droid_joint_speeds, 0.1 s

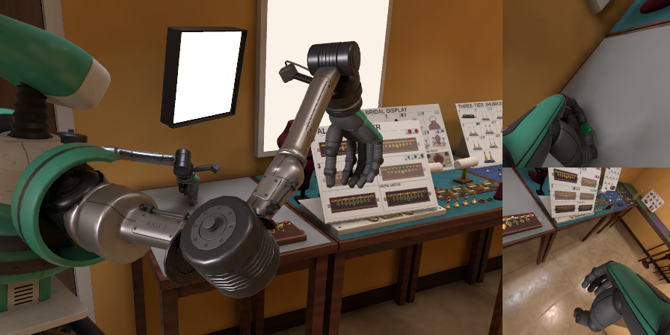R joints 126 85 -78 100 -88 102 -166, 420 -442 338, -19 0 -98, 98 0 -19, 36, tips 15 21 124, 21 72 125, 4 72 125, -12 73 122, -27 75 109. L joints 80 41 -84 77 36 -77 89, 652 297 -2, 5 5 -100, -71 -70 -7, 9, tips 18 -29 106, 18 -63 108, 7 -44 72, -10 -40 64, -21 -39 57. Torso joints 221. Base. Camera -219 -862 600, 67 67 -31, 71 -70 2

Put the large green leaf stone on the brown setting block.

[0.00, 0.00, 0.00, 0.00, 0.00, 0.00, 0.00, 0.62, 0.000, 0.000, 0.000, 0.000, 0.000, 0.000, 0.000, 0.000, 0.000, 0.000, 0.000, 0.000, 0.000, 0.000, 0.000, 0.06, 0.03, 0.04, 0.18, -0.01, -0.13, 0.00, 1.00, 0.000, 0.000, 0.000, 0.000, 0.000, 0.000, 0.000, 0.000, -0.010, 0.000, 0.000, 0.000, 0.000, 0.000, 0.000, 0.000, 0.000, 0.000, 0.00]
